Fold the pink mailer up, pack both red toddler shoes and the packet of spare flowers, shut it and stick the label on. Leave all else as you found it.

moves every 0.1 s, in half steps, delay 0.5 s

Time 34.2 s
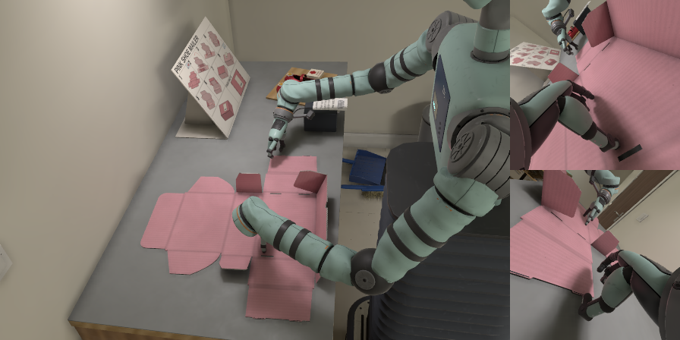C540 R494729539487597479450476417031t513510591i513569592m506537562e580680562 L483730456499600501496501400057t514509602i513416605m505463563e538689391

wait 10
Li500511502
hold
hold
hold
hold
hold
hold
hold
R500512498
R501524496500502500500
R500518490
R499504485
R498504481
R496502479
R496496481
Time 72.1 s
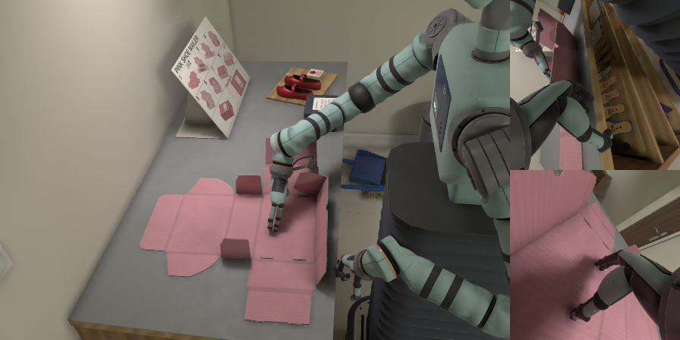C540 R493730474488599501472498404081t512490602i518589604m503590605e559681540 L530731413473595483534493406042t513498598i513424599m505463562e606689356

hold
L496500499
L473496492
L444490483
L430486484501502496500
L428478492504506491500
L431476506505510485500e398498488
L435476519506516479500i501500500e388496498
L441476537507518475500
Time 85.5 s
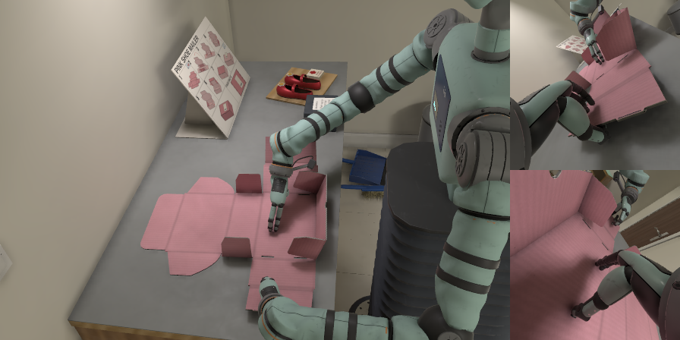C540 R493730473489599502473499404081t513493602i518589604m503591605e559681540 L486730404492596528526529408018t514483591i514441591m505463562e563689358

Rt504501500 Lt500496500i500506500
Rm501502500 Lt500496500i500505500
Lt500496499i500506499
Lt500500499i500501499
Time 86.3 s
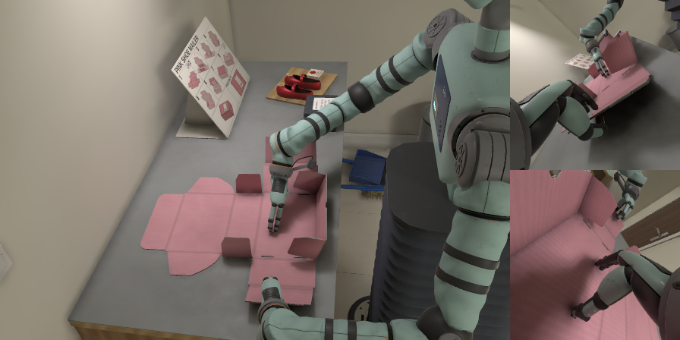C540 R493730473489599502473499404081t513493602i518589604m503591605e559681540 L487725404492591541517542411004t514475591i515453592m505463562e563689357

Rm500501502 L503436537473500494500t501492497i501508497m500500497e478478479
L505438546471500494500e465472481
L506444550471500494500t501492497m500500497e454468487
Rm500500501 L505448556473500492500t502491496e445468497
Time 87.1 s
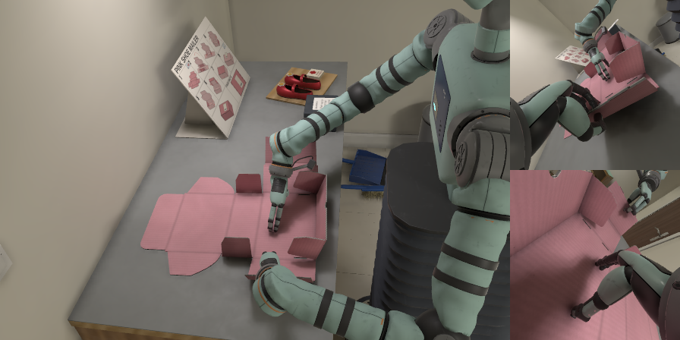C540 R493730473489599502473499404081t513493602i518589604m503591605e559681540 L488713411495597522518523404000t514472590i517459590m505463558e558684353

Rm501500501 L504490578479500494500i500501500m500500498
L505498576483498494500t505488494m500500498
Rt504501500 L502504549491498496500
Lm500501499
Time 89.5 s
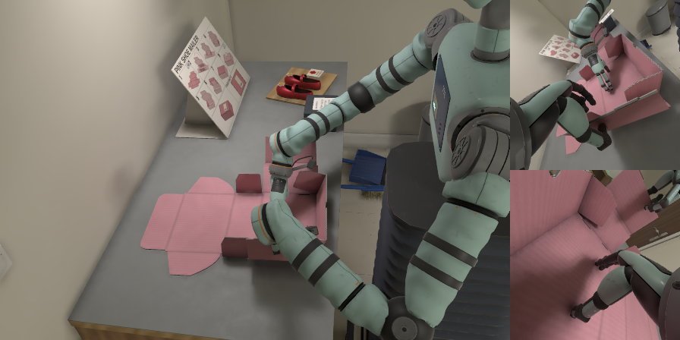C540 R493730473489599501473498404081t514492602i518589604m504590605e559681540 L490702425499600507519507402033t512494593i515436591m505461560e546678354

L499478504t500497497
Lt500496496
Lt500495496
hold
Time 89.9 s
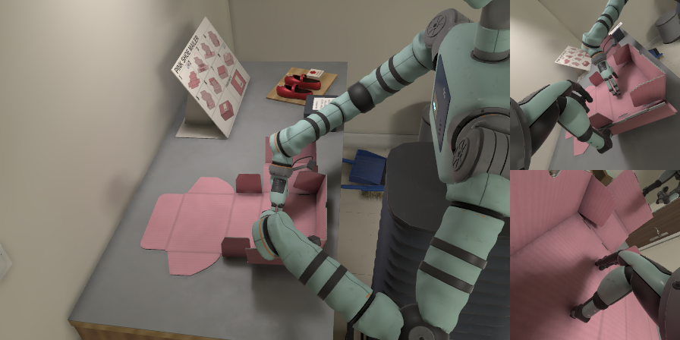C540 R493730473489599501473498404081t514492602i518589604m504590605e559681540 L490693423495598521519522404036t512496596i513432592m505463562e549677351

hold
L500498502
L499498504
hold
hold
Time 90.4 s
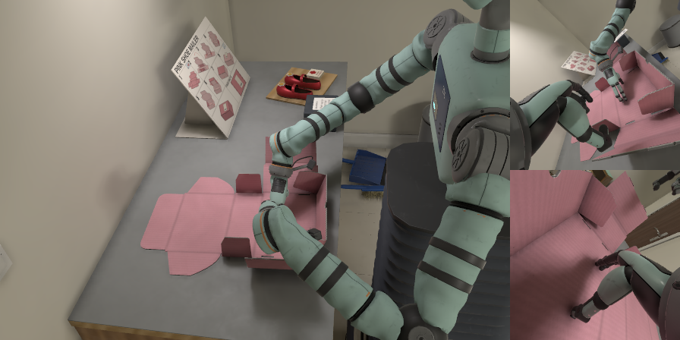C540 R493730473489599501473498404081t514492602i518589604m503590605e559681540 L490690424495597523519524405030t512490591i513432592m505463562e548677351

Rm501496502
hold
hold
Rm500495503
hold
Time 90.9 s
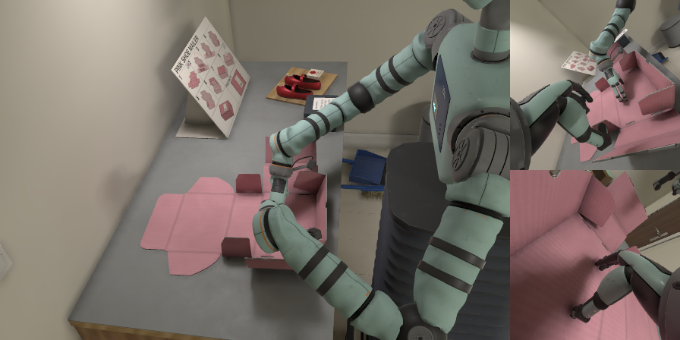C540 R493730473489599501473498404081t514492602i518589604m504590605e559681540 L490690424495597523519524405030t512490591i513432592m505463562e548677351

hold
hold
hold
hold
Rm501495501
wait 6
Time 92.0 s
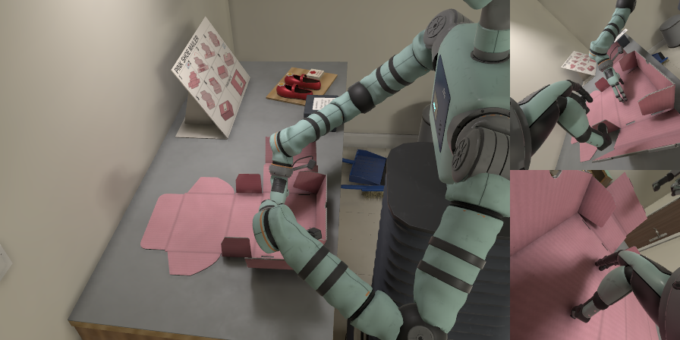C540 R493730473488599501473498404081t514492602i518589604m503590606e559681540 L490690424495597523519524405030t512490591i513432592m505463562e548677351

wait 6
L489508534498496500500t501495500i501504500
L478516567494494499500t501494500i501505500
Rt503502501 L474516576492494498500i501505500
L471514574492494498500i501505500e459510559
L460508555491498502500i500505500
L445502532488504508500t500499500
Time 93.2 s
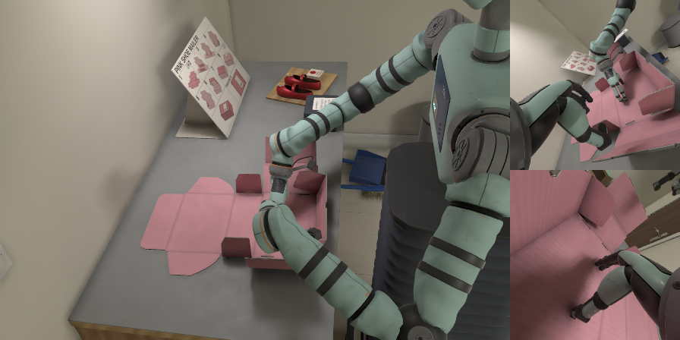C540 R493730473489599501473498404081t514492602i518589604m503590605e559681540 L489690425495597523519524405030t512490591i513432592m505463562e548677351

L430496504485514511500t500501499i500502499
Rt503502500 L423494488483520515500t500494498i501508497m500500498
L435510491484524517500t501498500i500499500m500500501
L455532499487526516500t500496499i500503499m500500499
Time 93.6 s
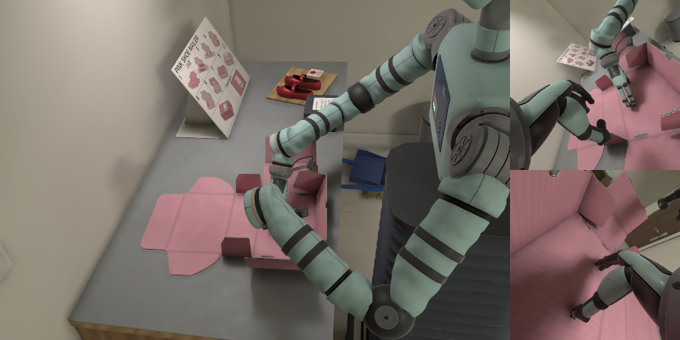C540 R493730473489599501473498404081t514492602i518589604m504590605e559681540 L482694442495599516523517404020t513484591i514438592m505463562e537679365

Rm500495502 L467546503489524514500t500501501i499496502m500500501
L473554505489522512500t500501500
L483568503
L496580501497504504500i500499500
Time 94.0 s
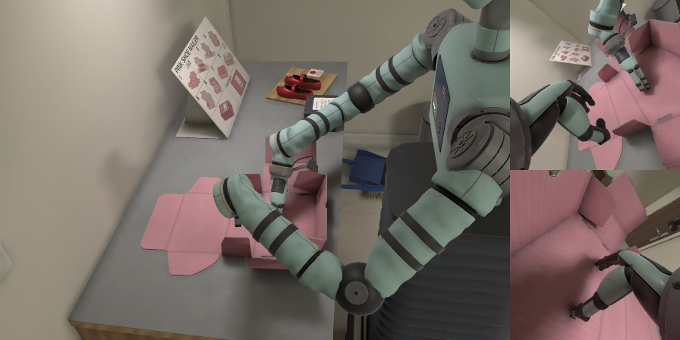C540 R493730473489599501473498404081t514492602i518589604m504590605e559681540 L467695441488599507510508401015t513481590i514444590m505463561e528673371

L500574500
L502556500
L502530500
L502512498
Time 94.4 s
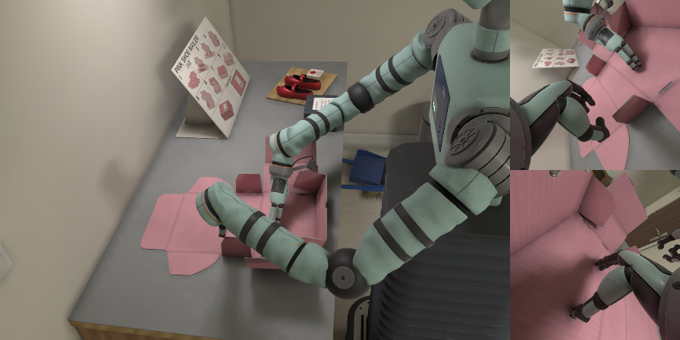C540 R493730473489599501473498404081t514492602i518589604m504590605e559681540 L460708442480598502492500400016t514481590i514441592m505463562e524673380

hold
hold
hold
hold
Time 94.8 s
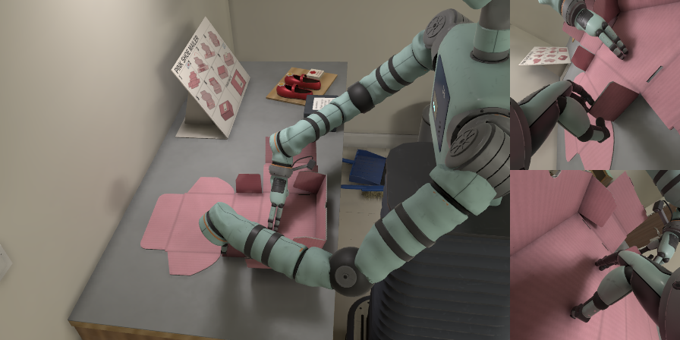C540 R493730473489599501473498404081t514492602i518589604m503590605e559681540 L460720442479598502491500400017t514481590i514440592m505463559e526676383

Rm501494503 Lt501496500i501505500m500500505
Lt501495500m500500504
hold
Li500505500
Li500505500
Lt500498500i500505500
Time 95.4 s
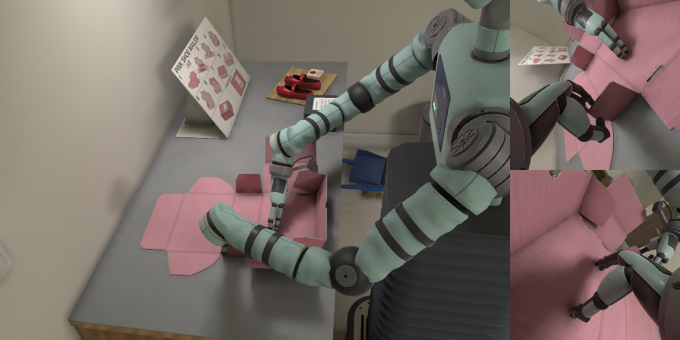C540 R493730473489599501473498404081t514492602i518589604m503590605e559681540 L460720442479598502491500400016t514481590i514440592m505464558e526676383

Lt500498500i501505500
Rm500494501 Lt500497500i501505500
Lt500497500i501505500
Lt500497500i501505500
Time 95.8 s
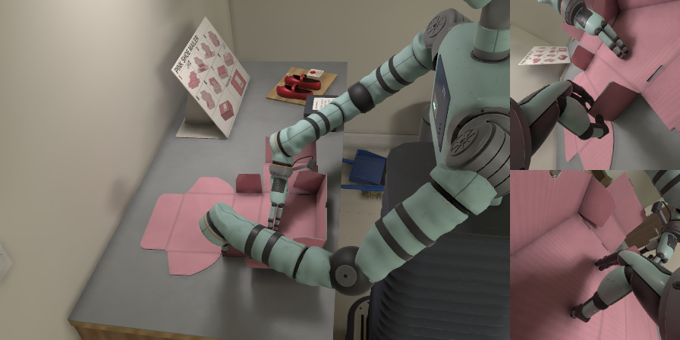C540 R493730473488599501473498404081t514492602i518589604m504590606e559681540 L460720442479598502491500400008t515476590i515447592m505464558e526676383

Lt500497500i500505499
Lt500496500
Lt500496500i499500500
Rm501494502 Lt500496500
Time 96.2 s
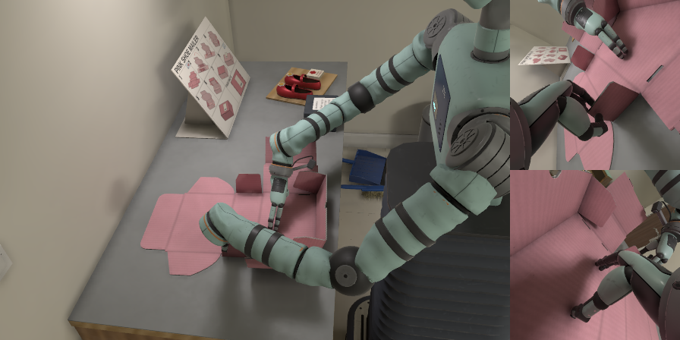C540 R493730473488599501473498404081t514492602i518589604m503590606e559681540 L460720442479598502491500400003t515474590i516452592m505464558e526676383

Lt500498499i500502499
Lt501491495i502510494m500500502
Lt502484490i504516488m500499500
Lt503482487i505518485m500499498
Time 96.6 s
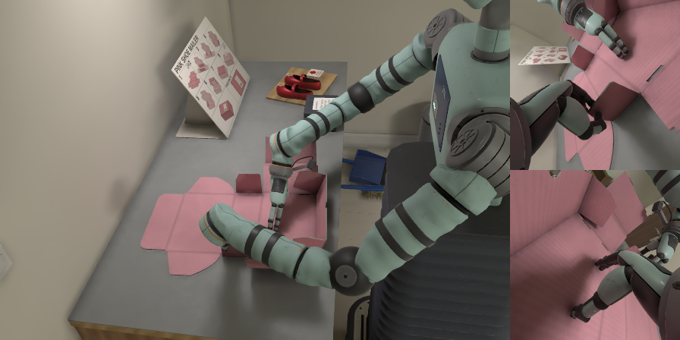C540 R493730473489599501473498404081t514492602i518589604m503590605e559681540 L460720442479598502491500400000t515470591i516456592m505464558e526676383

Li504517486m500500498
Lt503481487i504518485m500500498
Lm500500498
Lm500500498
Rm500493502 L509502496499498496500
L526490493498498489500m500499498e508506491
L544478493499500484500
L553478492498500481500
L555486493498500481500
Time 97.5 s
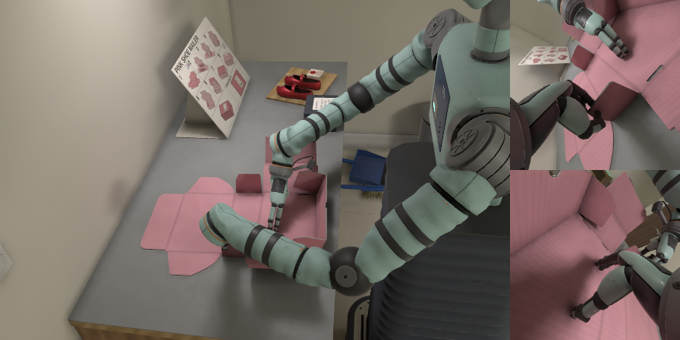C540 R493730473489599501473498404081t514492602i518589604m504590605e559681540 L460720442479598502491500400000t515468590i516457591m505463555e526677383

L557496493498502479500
L558506494498502479500
L557514499498500479500
Rm498493502 L555524503498500479500
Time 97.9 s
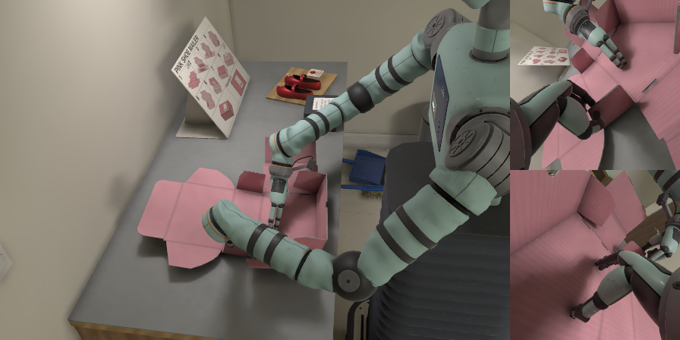C540 R493730473489599501473498404081t514492602i518589604m505590605e559681540 L466716441487599501492500400000t513468590i516457592m505462553e528677381

L550532506498500481500
L541536508497500483500
L527536506499500485500
L516534501500500490500
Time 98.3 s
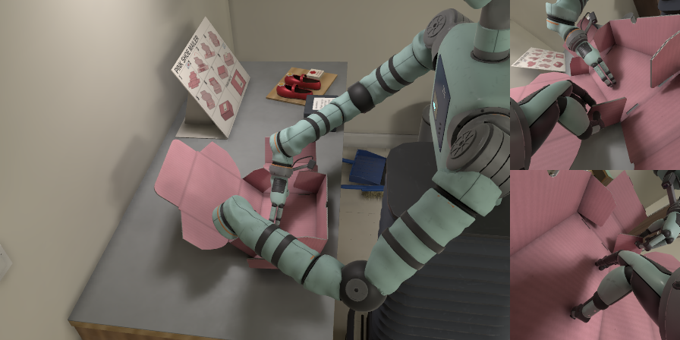C540 R493730473489599501473498404081t513492602i518589604m504590605e559681540 L479715440502600500492500400000t514468590i516457591m505462553e531678374

hold
hold
hold
Rm501493502
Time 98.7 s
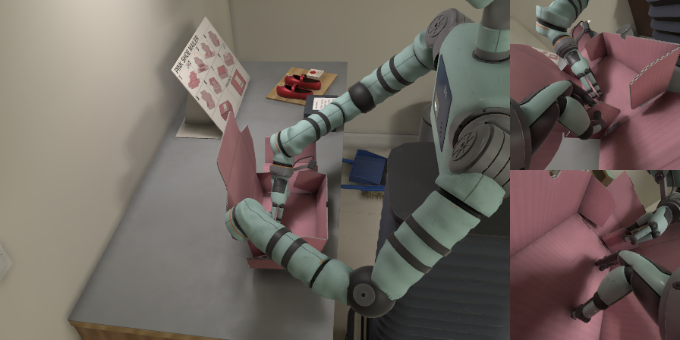C540 R494730473488599501474498404081t512492602i518589604m503590605e559681539 L489719442513599499492500400000t515469590i516457592m506461550e533680374

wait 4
Rm501492503
hold
hold
Rm501492502
R497510505t502511504i500497501m501493501
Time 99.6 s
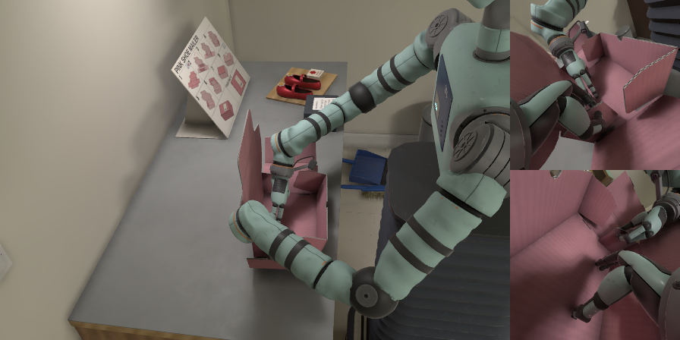C540 R494730473488599501473498404081t512492602i518589604m503590605e559681539 L490720442513599499492500400000t515470590i516458592m506462550e534681374

R498472508505500497500t501512503i500491501m501490500e496492509 L494512499
R502432511503498496500t500511502i500489501m501487499e489480524 L494510499
R514412511497496495500t499504500i500489500m500491499e491472535 L496510499
R530414512491496494500t499501500i500496500m500496500
R548420514487498493500t500498500i500501500m499500500
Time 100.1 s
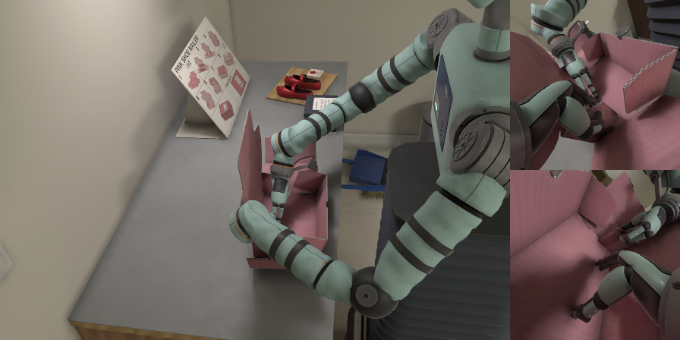C540 R494730473488599501473498404081t513493602i518589604m503590606e559681540 L490720442513599499492500400000t515470590i516458592m506462550e534681374

R564430515483498492500t500514500i500492501m500495500
R573442511487498495500t500501500i500498500m500497500
R579458504495498503500t500507500i500494500m500496500
R584478497508498512500t500494499i500502499m500501500e541510527
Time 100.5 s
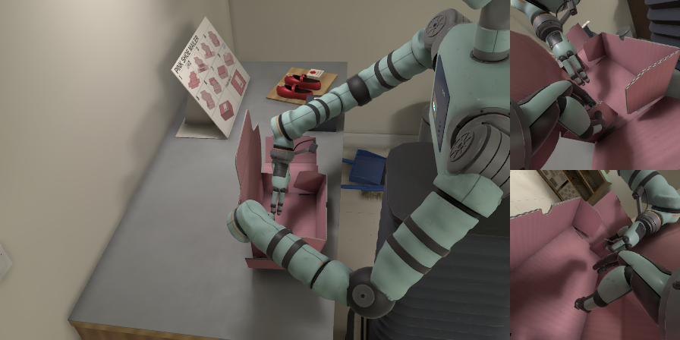C540 R497713476491600499475496403061t513503605i518576605m504577605e559677547 L489720442514599499492500400000t516470591i516458592m506462550e534680374

R590496490518498520500m500501500
R590506488522498523500
R580514488518498520500 L500510498499502496500
R553542492510498510500 L500510498
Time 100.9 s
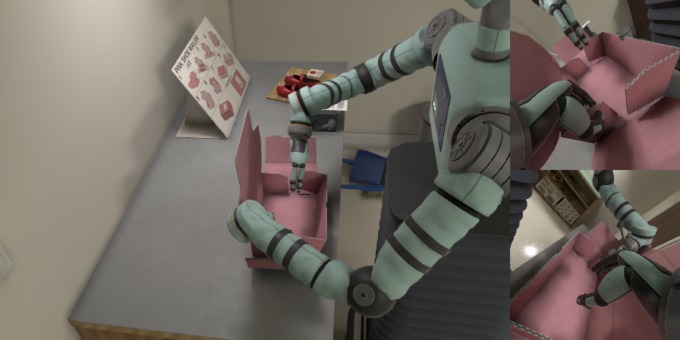C540 R511702478492599491476489404052t513509605i518573606m504574605e564675556 L489720442514599499492500400000t516470591i516458592m506462550e534680374

R523566497
R504566499e545528489
R494552501
R479526502499500496500
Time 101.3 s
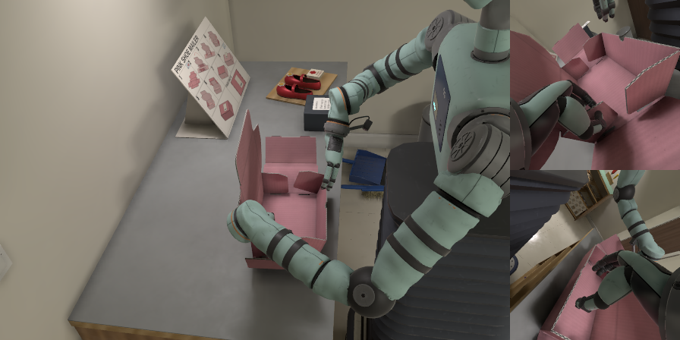C540 R530701476476597503478498402058t513504604i518574605m504575605e573678560 L489720442514599499492500400000t516470591i516458592m506462550e534680374

R469502504497500493500
R464494505497500493500
R465494503498500491500
R467496503500500492500
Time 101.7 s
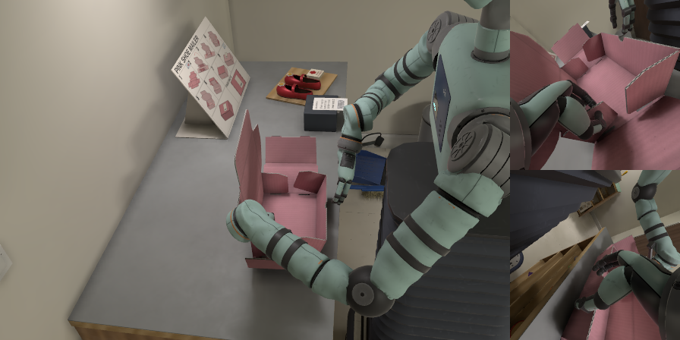C540 R534716475474596506479500402058t513504604i518575605m504575605e585685557 L489720442514599498491500400000t516470591i516458592m506462550e533680374

R473496505500500492500
R492498500
R511498498
R519498498
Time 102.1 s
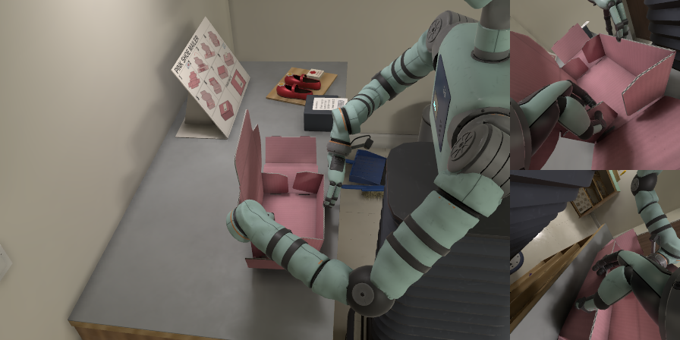C540 R528716476479598504479500402058t513504604i518575605m504575605e578683558 L489720442514599498491500400000t516470591i516458592m506462550e533680374

R519496498
R519490498
R514478503
R500454518496504497500
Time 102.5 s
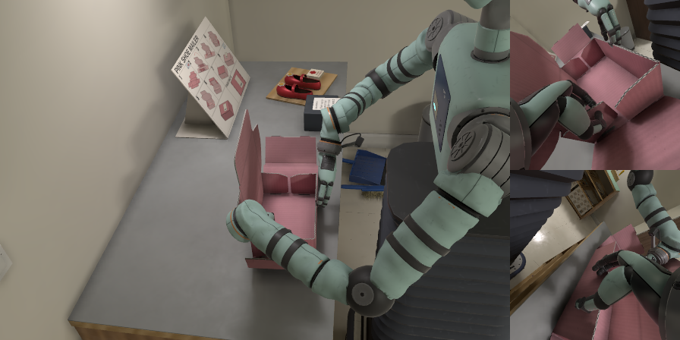C540 R525716476483598504479500402058t513504604i518575605m504575605e575681557 L489720442514599498491500400000t516470591i516458592m506462550e533680374

R487436536493506496500e493464535
R478438559491508494500e505456548
R473444574489510492500e515448556
R472450580489510494500e524446554
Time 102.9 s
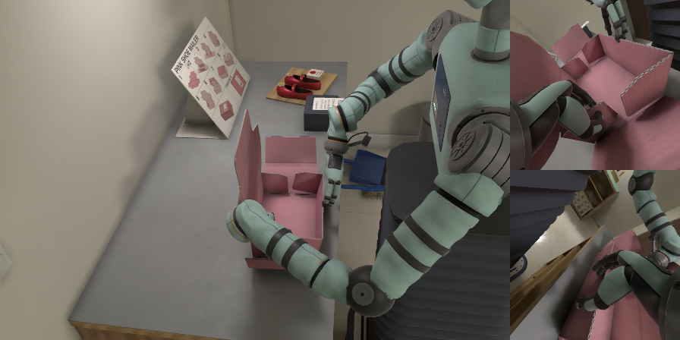C540 R530713476483598504479500402058t513504604i518575605m504575605e577681559 L489720442514599498491500400000t516470591i516458592m506462550e533680374

R469456581489508494500e529450549
R466474587489506494500e533460539
R463488590489504496500e535472530
R463494592489504496500
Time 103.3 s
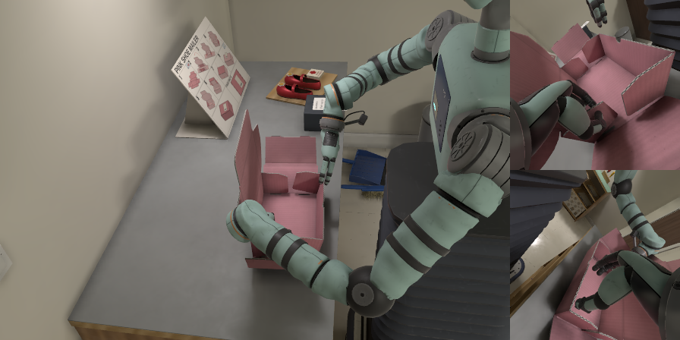C540 R527701486486599499474495404058t513504604i518575605m504575605e577674566 L489720442514599498491500400000t516470591i516458592m506462550e533680374

R463496592490504498500
R463496590490504498500
R466500587488504498500
R480516578483504503500
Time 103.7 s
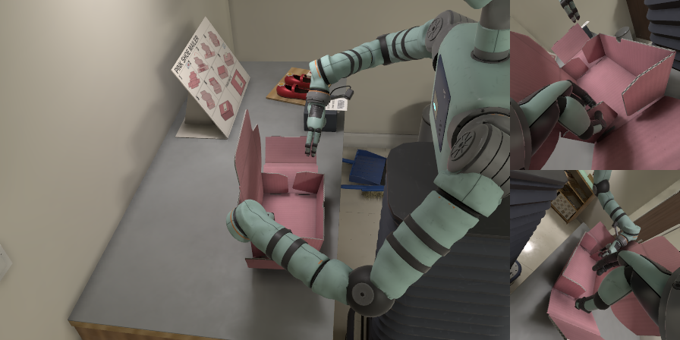C540 R519694507490599490468487406058t513504604i518575605m504575605e585662578 L489720442514599498491500400000t516470591i516458592m506462550e533680374

R494530560480504506500
R500520533487504505500
hold
R498500498
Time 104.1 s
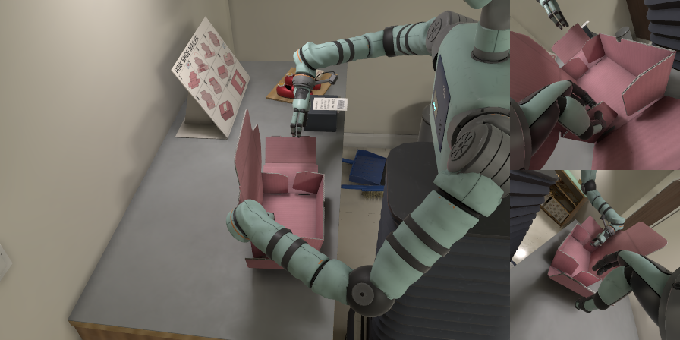C540 R512693528492598481465479409058t513504604i518575605m504575605e589659581 L489720442514599498491500400000t516470591i516458592m506462550e533680374

hold
hold
hold
R499498496
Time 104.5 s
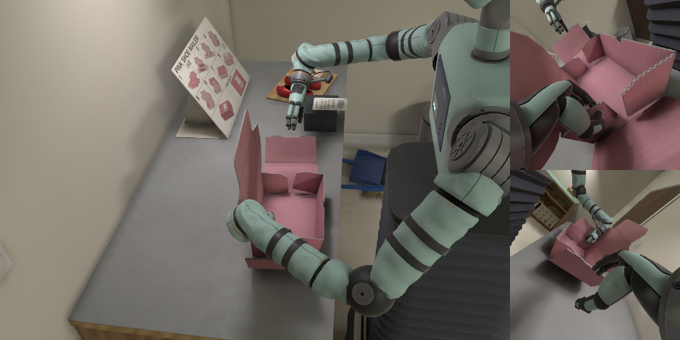C540 R511697536487595471464468412058t513504604i518575605m504575605e594663580 L489720443514599498491500400000t516470591i516458592m506462550e533680374

hold
hold
R499502496
R501526494494500501500
R502548488489500504500
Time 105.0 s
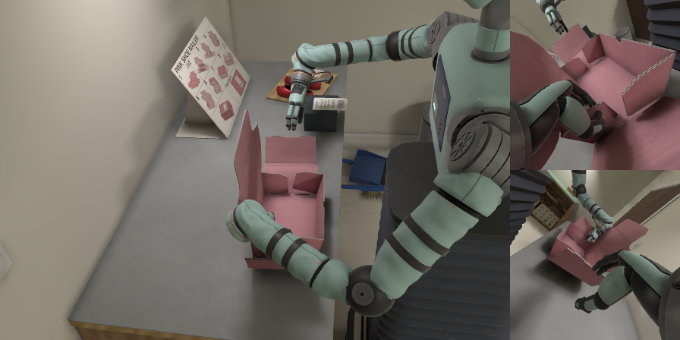C540 R511697536488595471464469412058t513504604i518575605m504575605e593663580 L489720442514599498491500400000t516470591i516458592m506462550e533680374

R499544473489498506500
R495526456489496504500
R489502443491494502500
R487480432496490501500
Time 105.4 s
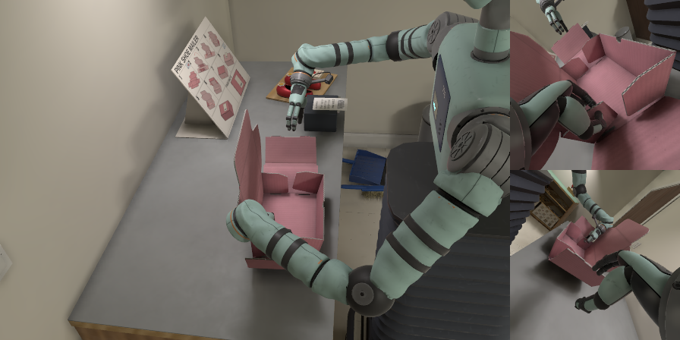C540 R511698535488595471464469412058t513504604i518575605m504575605e593663580 L489720442514599498491500400000t516470591i516458592m506462550e533680374

R488474428500486502500
R486478428500484502500
R484486427500482500500
R483494425500482500500
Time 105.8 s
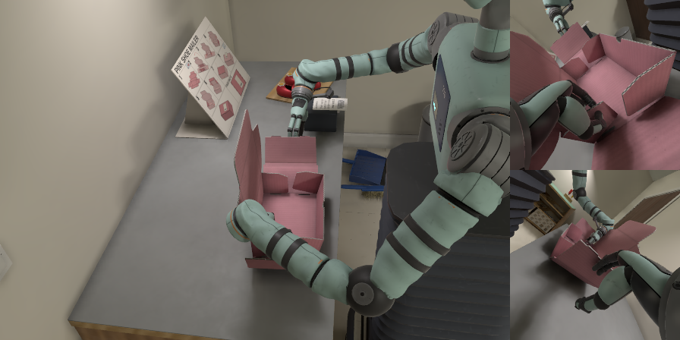C540 R511707528485591462467459415058t513504604i518575605m504575605e592672573 L489720442514599498491500400000t516470591i516458592m506462550e533680374

R482506427500484500500
R486518430500484500500
R489532434502490498500
R491540443506496499500
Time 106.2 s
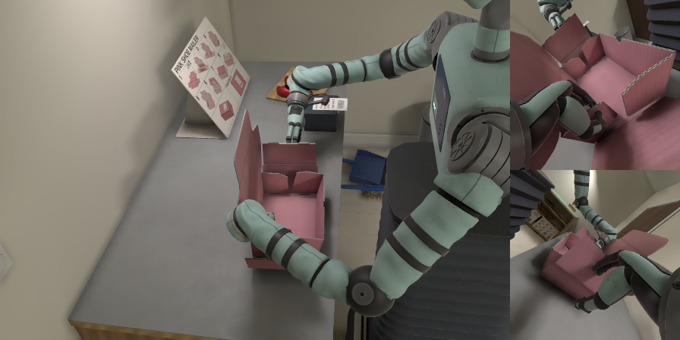C540 R508703514488591460475458413058t513504604i518575605m504575605e586673571 L489720442514599498491500400000t516470591i516458592m506462550e533680374

R495526466
R498508489
hold
Rt500503501
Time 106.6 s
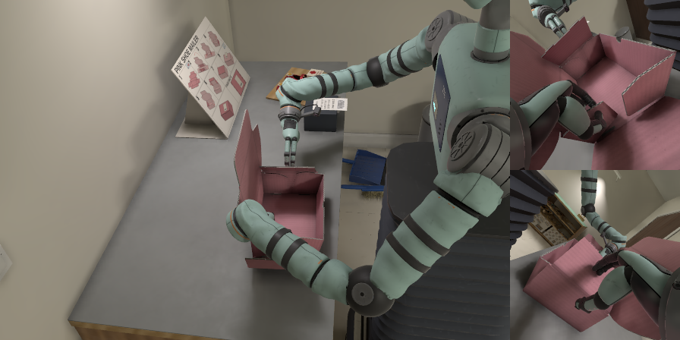C540 R505704498494591458487458410058t513504604i518574605m504574605e575676563 L489720442514599498491500400000t516470591i516458592m506462550e533680374

Rt500504501
R499500496502500498500 L501510496500500500500t502481488i504516486
R499504496506500499500t500505500 L501510494502500513500t501484491i503513489
R498508498508500500500t500506500 L502508492503500525500t501487492i503511491
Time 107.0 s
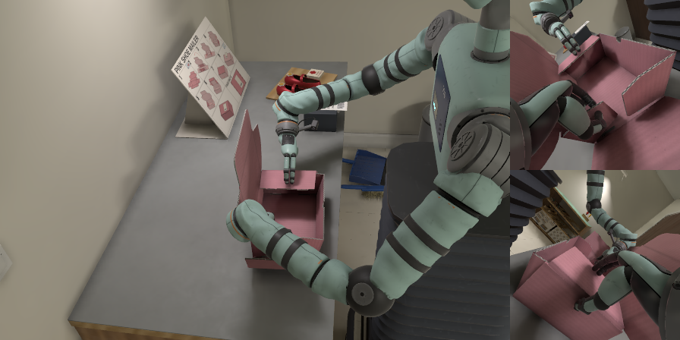C540 R504710491495592461489461409060t513501604i518574605m504575605e572678558 L489720442514599498491500400000t516470591i516458592m506462550e533680374

R498508498511500498500 L504506493504500531500t500488494i502510493e542526486
R500506498513500498500t499506500 L506506493503500533500t500490495i502508494e547528489
R500506498513500498500 L506506493503500533500i501507495e547526487
R500508500511500498500t499505501 L506506493503500533500t499491496i501506496e547526489
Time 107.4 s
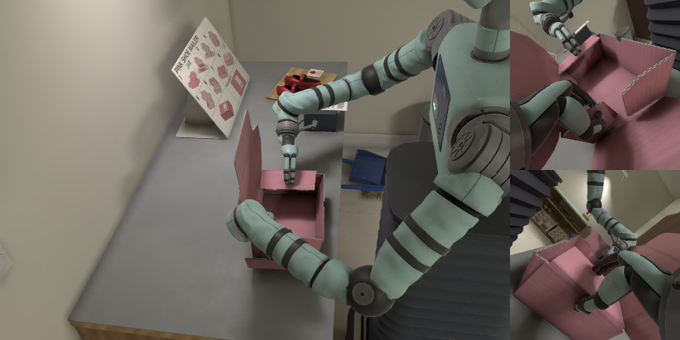C540 R504710491495592462489461408061t513501604i518574605m504575605e571678558 L489720443513599498491499400000t516470591i516458592m506462550e534680374

R500510500511500498500m499499500 L506506493503500533500
R498508500513502498500 L505506495503500535500t499492497
R498506498513502498500 L503506495503500535500i500506497
R500508500511500498500m500498500 L503506495503502535500
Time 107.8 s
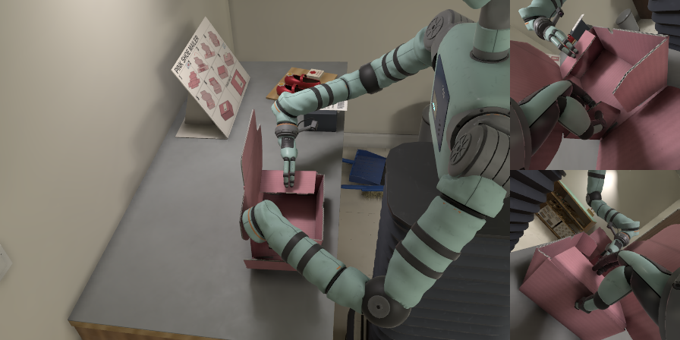C540 R504712491496595469489469406059t513503604i518574605m504576605e570677559 L489721442491600500492500400000t516470590i516458591m505462551e542685371

R500508500508500500500t500503500 L503506496503502535500t501492497i500505497
R500506500 L503504496503500535500
Rt500502500 L503504495503500535500e558520504
L503506495503500535500
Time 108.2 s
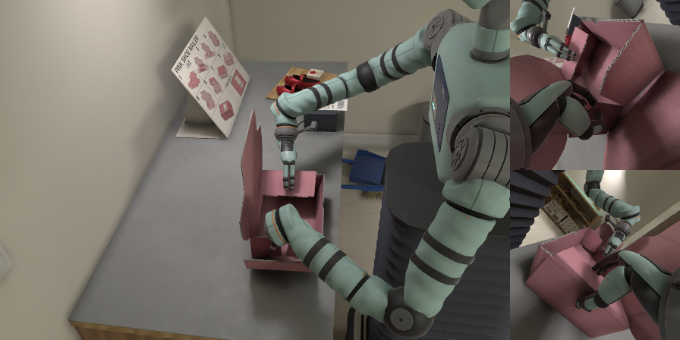C540 R503714491497598479488478403057t513505605i518575605m503576605e567675559 L488721440462592503492500400000t515470590i518458591m505462552e554691368

Rt499502499m500498501 L505506497503500535500
Ri500500501 L507506497503500533500
Rt499501500m500497502 L507510497503500527500
L507514497502500519500
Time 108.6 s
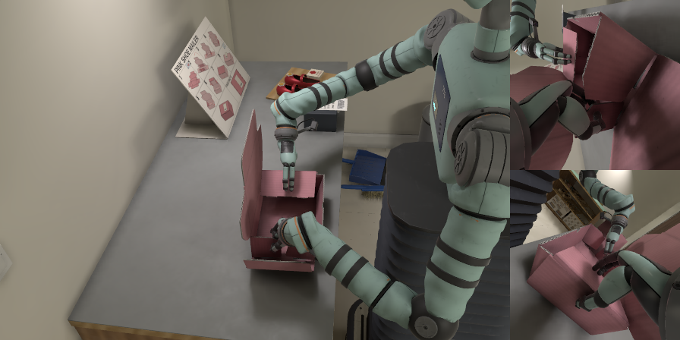C540 R503714491497598482488482402057t513505605i518575605m503575604e566674559 L488721440439579505491500400000t514470590i517458591m505462553e566695367

R500506502502500498500 L509520498
Rt500501500 L509526496
L509526496500500508500
R498498498500500500500 L498498498500500500500
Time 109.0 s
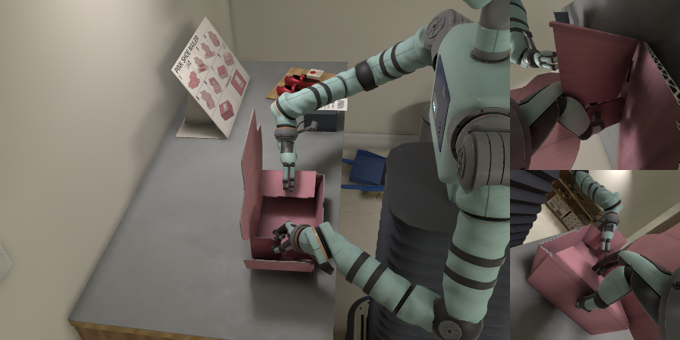C540 R503714491497598482488482402057t513505604i518575605m503575604e566674559 L488721439423563507491500400000t513470591i518458591m505462552e574697367

L498498498
Ri500499499
hold
Rt499501500m500498500
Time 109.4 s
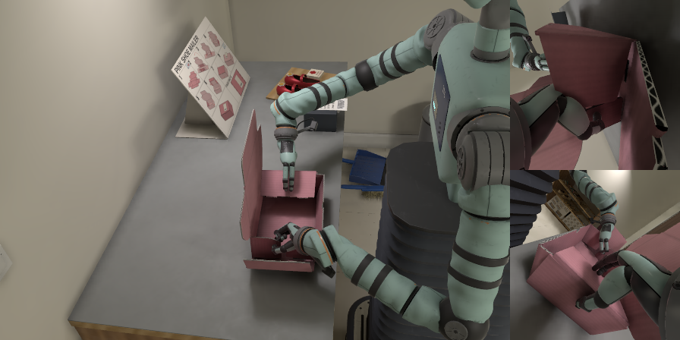C540 R503714491497598481488481402058t512505605i518575606m504576605e566674558 L489722439420560507491500400000t513470591i518458591m505462552e575697367

Ri500501500
R502494502494500501500
R503484505482502500500t499502500
R505478505475502501500m500498499
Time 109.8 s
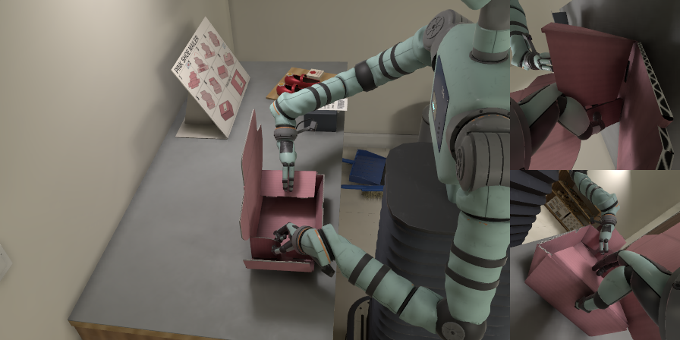C540 R503714490497598481489481403058t513504604i518574606m504574606e566675558 L488721439421561507491500400000t513470591i518458591m505462552e575697367

R507480504475502503500
R505486503483502503500m500499499
R502492500
R500496498498500500500m500501500 L502502498501500504500
